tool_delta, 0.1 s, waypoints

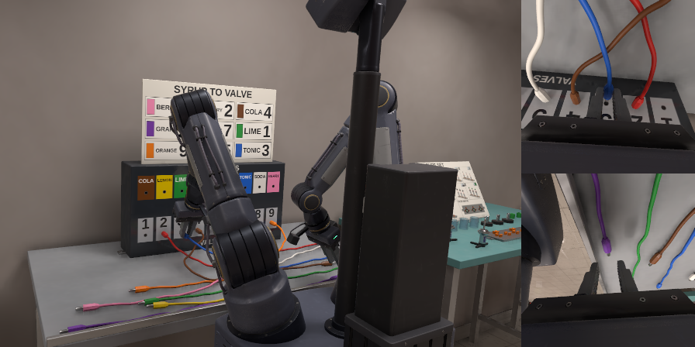R 236 413 1203, 46 85 26, -51 1 86, 29. L -216 395 1347, -27 85 45, -86 0 -51, 14. Base. Camera 475, 1 14 99, 100 -5 0

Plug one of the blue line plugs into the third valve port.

R500500499500500499500 L493499503499500499486 B500500500
